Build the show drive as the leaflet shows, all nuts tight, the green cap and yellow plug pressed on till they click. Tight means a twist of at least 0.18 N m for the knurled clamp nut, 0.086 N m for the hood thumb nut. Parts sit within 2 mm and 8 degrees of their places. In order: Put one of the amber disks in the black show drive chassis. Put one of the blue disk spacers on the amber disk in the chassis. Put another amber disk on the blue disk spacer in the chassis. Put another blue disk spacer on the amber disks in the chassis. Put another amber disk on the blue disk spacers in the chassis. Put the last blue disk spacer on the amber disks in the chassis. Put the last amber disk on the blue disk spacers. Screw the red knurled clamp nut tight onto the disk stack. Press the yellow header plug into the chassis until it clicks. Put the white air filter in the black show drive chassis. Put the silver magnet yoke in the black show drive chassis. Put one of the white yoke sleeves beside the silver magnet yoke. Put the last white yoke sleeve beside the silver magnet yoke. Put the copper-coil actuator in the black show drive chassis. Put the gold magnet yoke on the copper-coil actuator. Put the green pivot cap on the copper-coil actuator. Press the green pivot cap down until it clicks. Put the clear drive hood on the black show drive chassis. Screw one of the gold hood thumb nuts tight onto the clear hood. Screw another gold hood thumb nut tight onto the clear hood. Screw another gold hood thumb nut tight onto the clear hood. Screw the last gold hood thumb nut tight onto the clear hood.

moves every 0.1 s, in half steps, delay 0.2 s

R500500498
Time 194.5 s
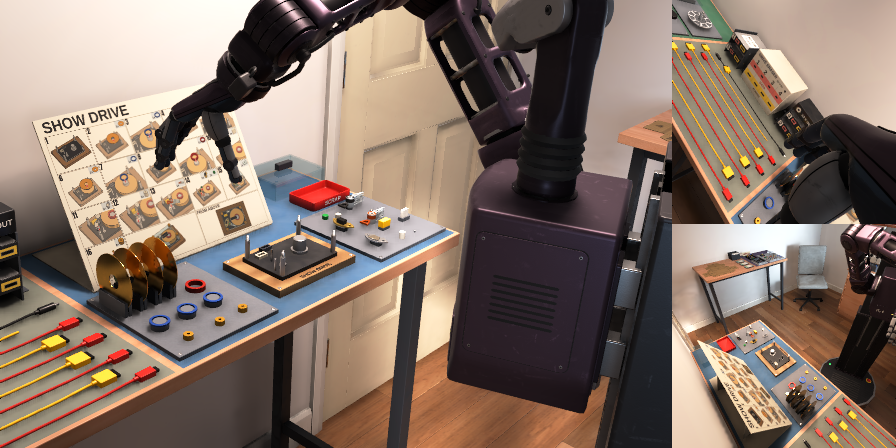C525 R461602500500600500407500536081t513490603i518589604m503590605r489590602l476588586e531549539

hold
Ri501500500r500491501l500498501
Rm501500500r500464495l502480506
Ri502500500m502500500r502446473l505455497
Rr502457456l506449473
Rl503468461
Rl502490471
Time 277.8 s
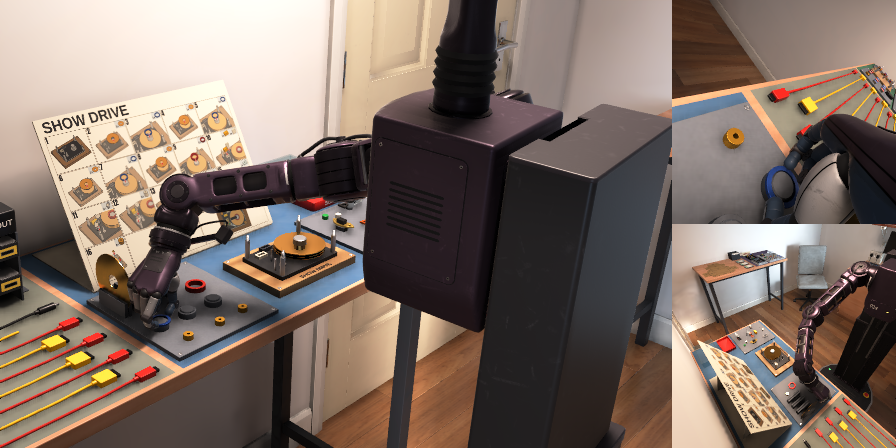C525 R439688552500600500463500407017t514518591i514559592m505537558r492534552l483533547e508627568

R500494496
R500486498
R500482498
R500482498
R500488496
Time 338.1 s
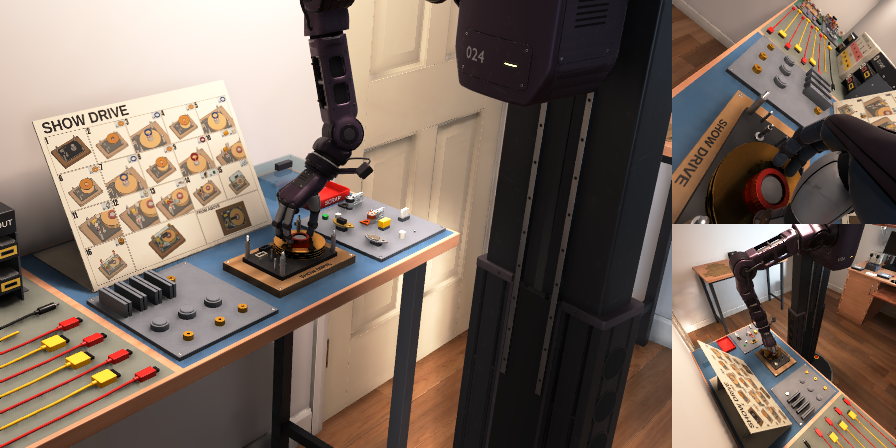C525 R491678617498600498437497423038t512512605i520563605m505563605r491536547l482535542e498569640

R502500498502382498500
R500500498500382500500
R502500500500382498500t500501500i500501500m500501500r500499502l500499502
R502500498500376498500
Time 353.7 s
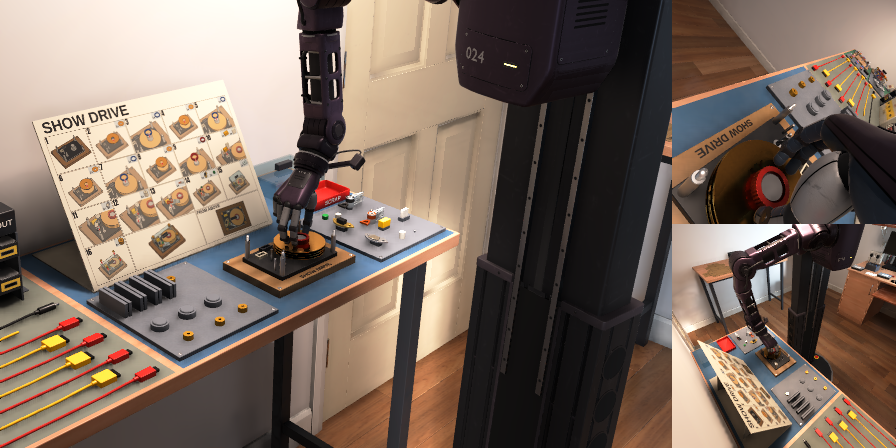C525 R491678617499600498452498412038t513514604i520564605m505565605r492534556l482533550e498569641

R500498498500502500500t501500500i500496500m500496500
R500498498500512500500t500501500i500496500m500496500
R500500498500524500500i500501500m500496500
R502500496500538500500i500501500m500496500
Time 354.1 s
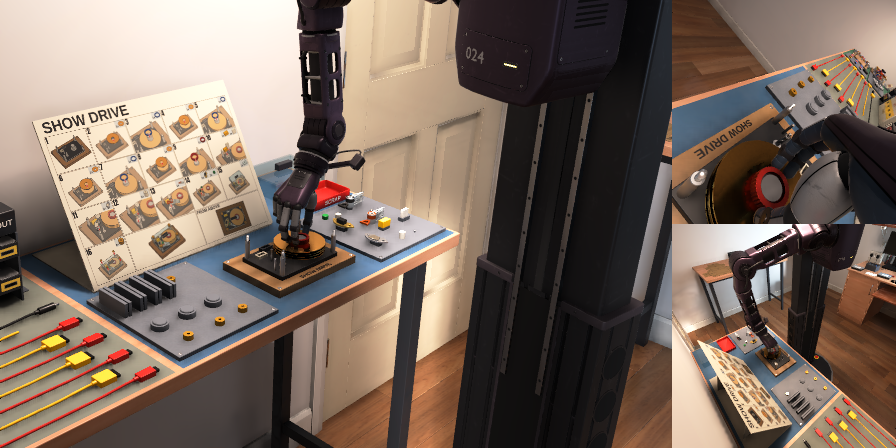C525 R491678617499600498451498413033t513513604i520559605m505559605r492534556l482533550e498569641

R500498496500548500500i500499500m500501500
R502500498500554500500t502517497i499491498m500494498r500500499l501500499
R500500498500556500500t503528492i498486496m499489495r500500497l501500498e506510500
R500500498500556500500t503524494i498489497m499490496
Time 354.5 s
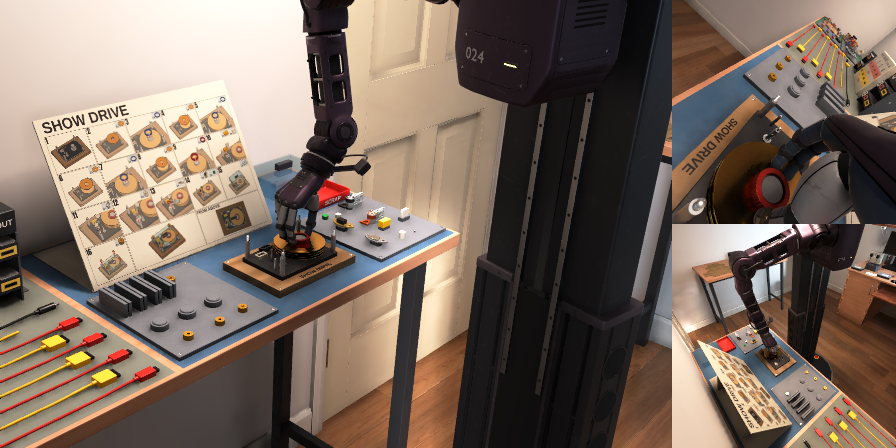C525 R491678617499600498425498434030t512515604i520558605m505557605r492534555l482533550e500570642

R500498498500556500500t505526492i498487496m499488495l501500498
R500498498500556500500t508530490i498485495m500486494r500500498l500500498
R500498498502556500500t510534487i498483494m500484493r500500498
R500498498502558500500t513537484i497481493m499482492r500500498l500500498
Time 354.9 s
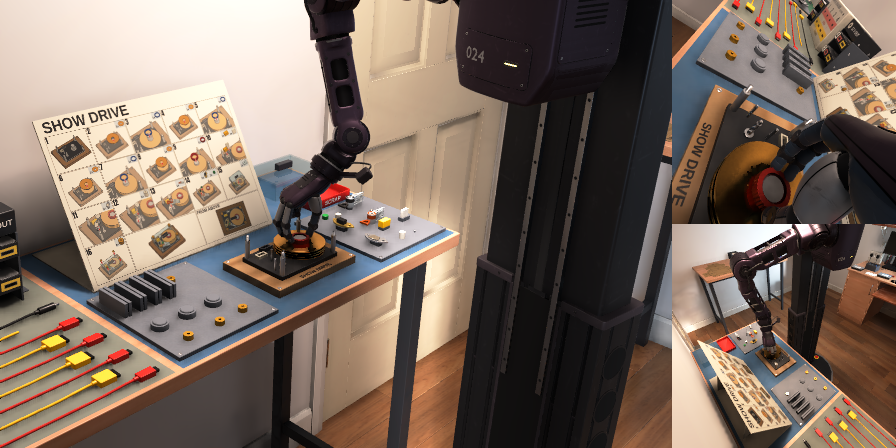C525 R491678617498600499406498467026t506518604i521557605m505557604r492534552l483533547e501572642

R500498498502554500500t515541481i496480492m499480490r500500498
R500498496500536500500i495479492r500500498l500501498
Rt517539481r500500498
Rt518539481m495481490r500501498l500501498
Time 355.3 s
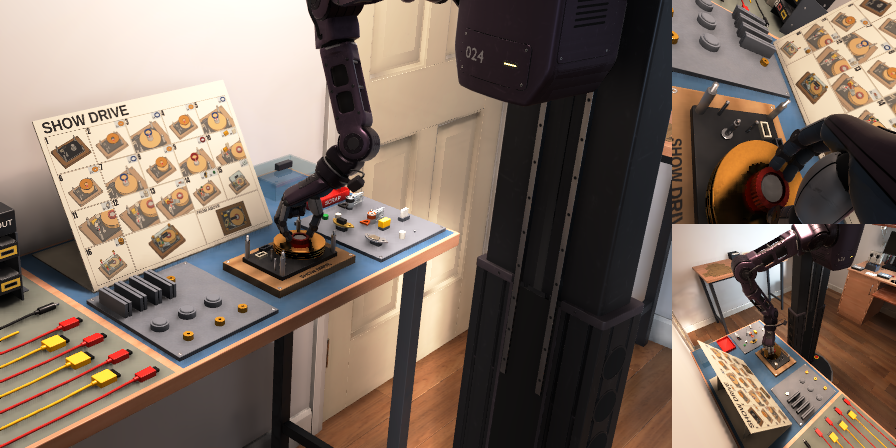C525 R491678618498600501400498500023t504520603i520556605m510555604r492534550l482533545e502574642

hold
Rt519539481m494480490l500501499
Rt511522494i499489497m496489496
Rt500501500i501500500m501500500r500499501l500500501
Rt500498500i500502500m501502500
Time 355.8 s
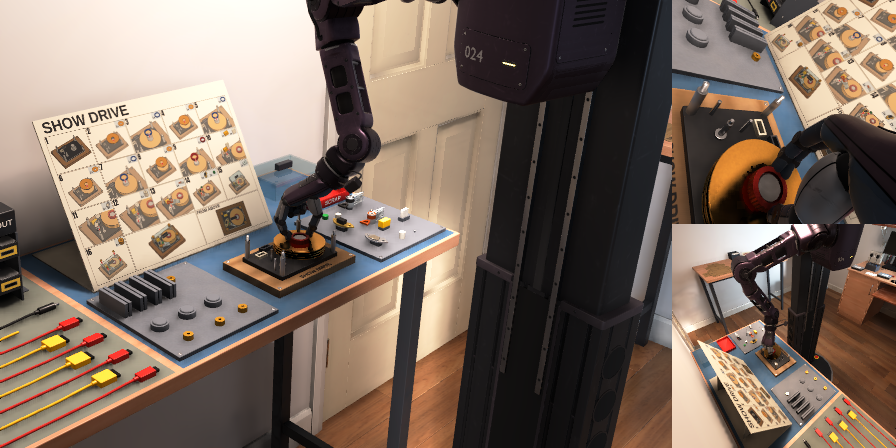C525 R491678618498600500400498501024t504519603i519556605m509555604r492534548l482535543e503574642

Rt501496500i499504500m502503500
Rt504493500i499507500m500507500r500500501l500500501
Rt508494501i500505500m498508500r500500503
Rt508497501m498505500l501498503
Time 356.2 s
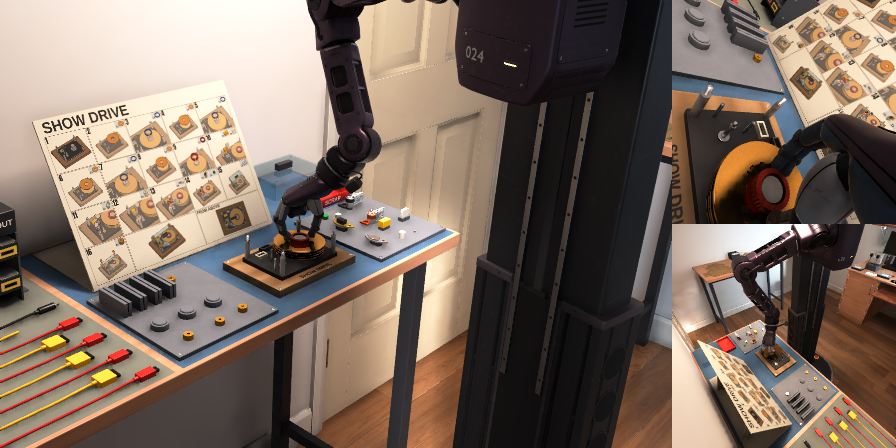C525 R491678617498600500400498502033t504515603i520561605m510560605r492533549l482534544e502574641

Rt505501501i500501500m497501500
Rr500500502l500499503
Rt501502500m498499500
Rr500500502
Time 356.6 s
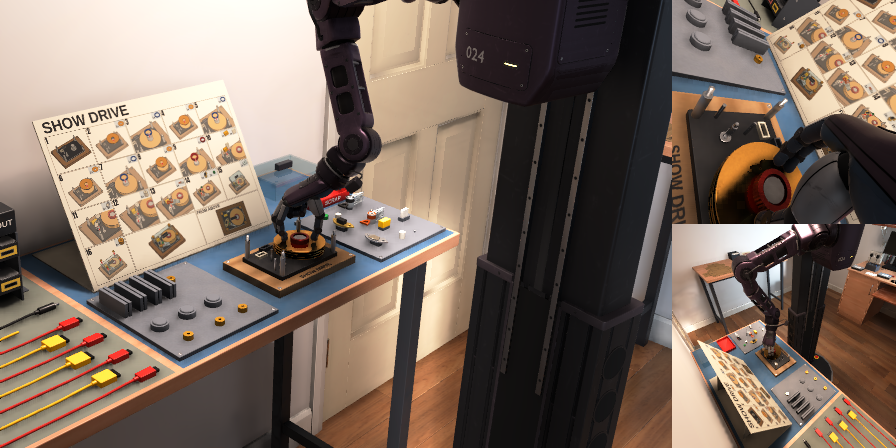C525 R491678617498600500400498501039t511513604i520564605m507565605r492533552l482532547e502574641

Rt501501500l500500502
Rr500500502
R500498498
R500486498
R500472498
R500462498
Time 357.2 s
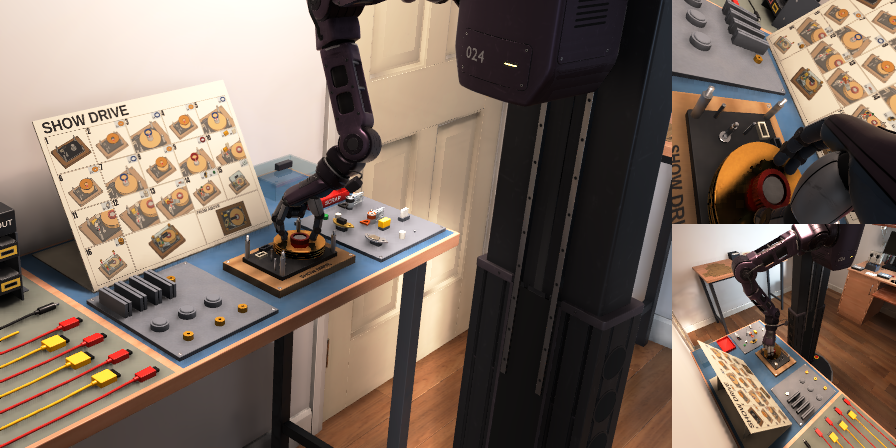C525 R491678617498600500400498501038t512513604i520564605m506564605r492533555l482533550e502574641

R500460496
R500474496
hold
R500498498
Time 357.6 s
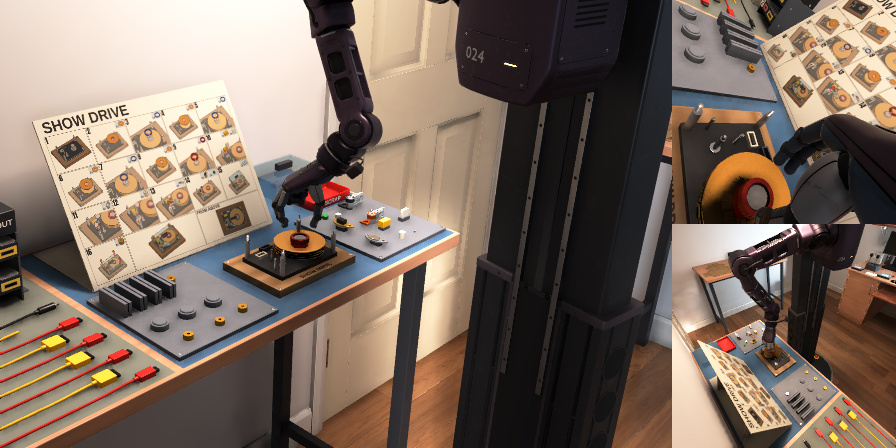C525 R491671617498600500400498501038t512514604i520564605m506564605r492533555l482533550e499568641

hold
hold
R516500514500470502500t500510500i500495500m500490500
R534500530498440502500
R548502540496422500500t500504500i500495500m500495500
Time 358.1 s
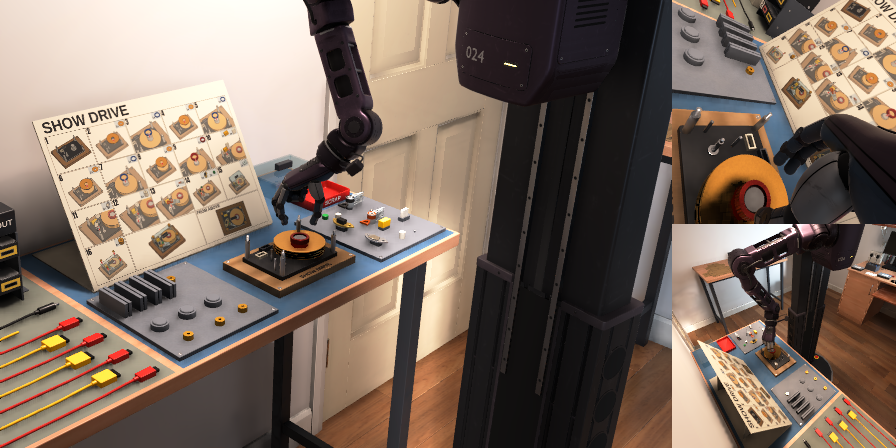C525 R491670618498600500400498495035t512516604i520563605m506562605r492533555l482533550e498567641

R550502542496418500500t500503500i500495500m500497500
R550502542496418500500t501500500i500497500m500501500
R548500540496418500500t501510498i499496499m499495499r500501499l500500499
R550500540498416500500t500502500i500498500m500499500r499500500l501500500
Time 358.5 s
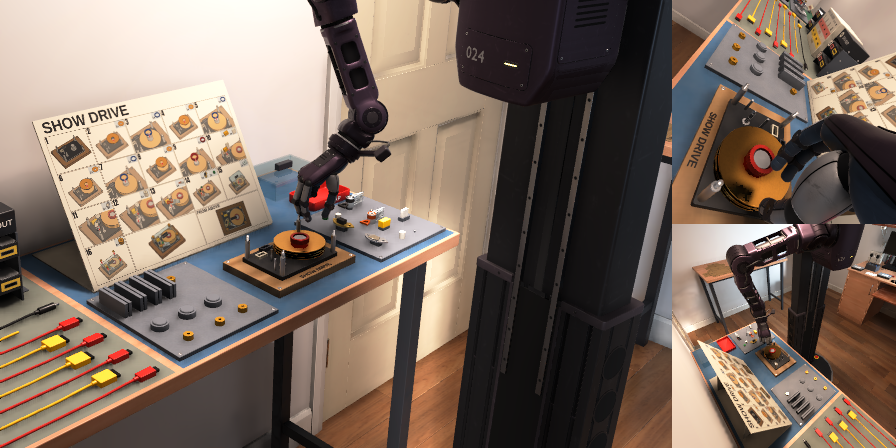C525 R500671625498600496414496449022t512522604i520557605m506556605r492533555l482533550e499565642

R548500540498416502500t501511497i499494498m500494498r500500499l500500499
R548500540496416502500t500497501i500501501m500501501r500500501l500500501
R548500540496418500500i501501501
R548500540496418500500i501502501
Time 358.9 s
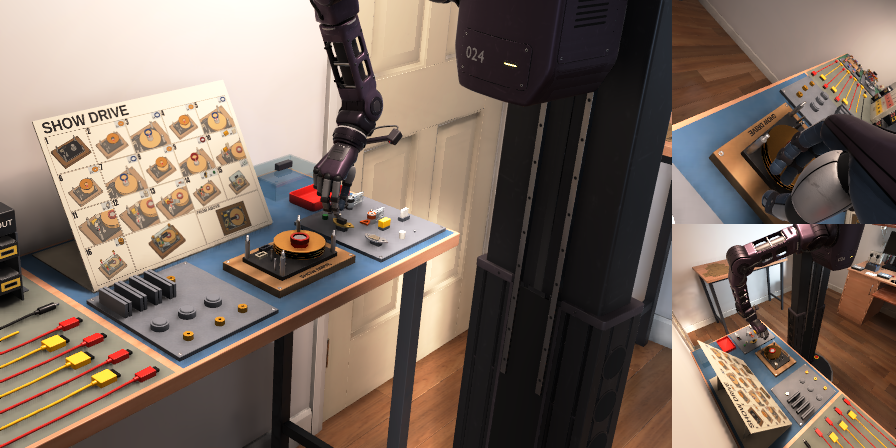C525 R510671634499600494456494410010t513529603i519553604m505552604r492533555l482533549e501566643

R548500540498416500500
R548500540498416500500
R546500538498418500500
R546500538496416500500
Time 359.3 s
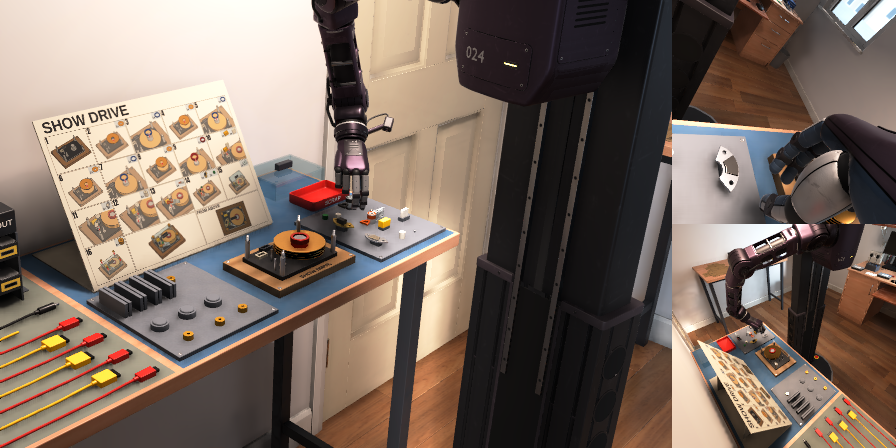C525 R519671643503600492513492401017t513524605i520555605m505554605r492534556l482533550e503569643

R546502538496418500500
R536512530498436500500
R524520520500456500500
R512516508500478500500
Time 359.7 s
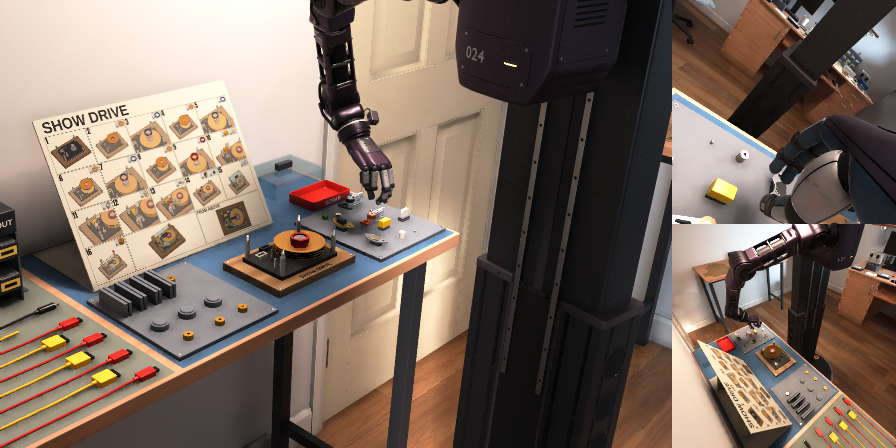C525 R529672652507599492567490426018t513524605i520555605m505554605r492534556l482533550e503572643

R506506500500492500500
R500500496
hold
hold
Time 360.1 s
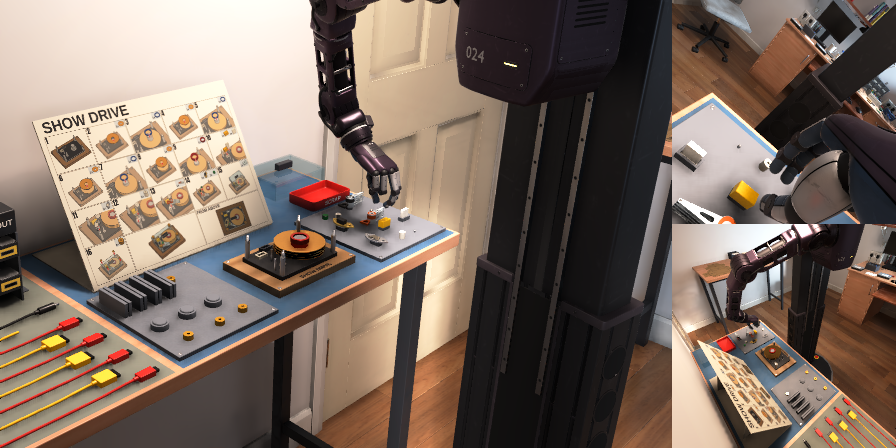C525 R531675654508599493574489434018t513524605i520555605m505554605r492534556l482533550e503574642

R506518500
R510536504500502500500
R510540504
R506530502502502500500
R504526498
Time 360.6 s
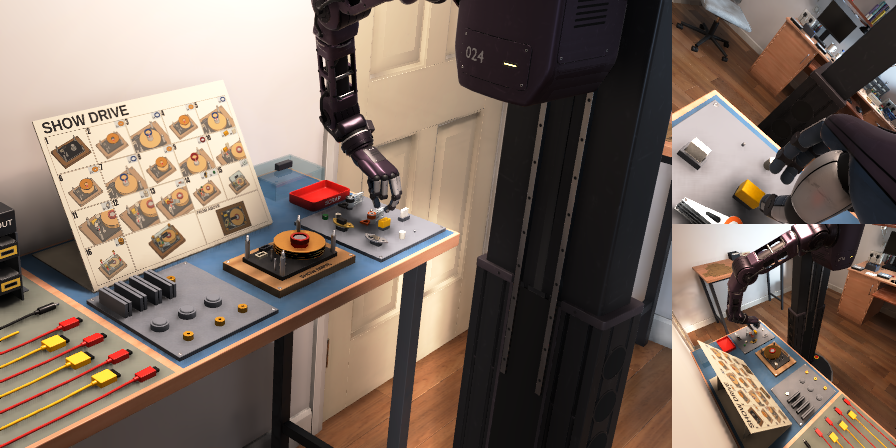C525 R532678654508599492574489433018t513524605i520555605m505554605r492534556l482533550e506578642

R502522496
R500514496
hold
hold
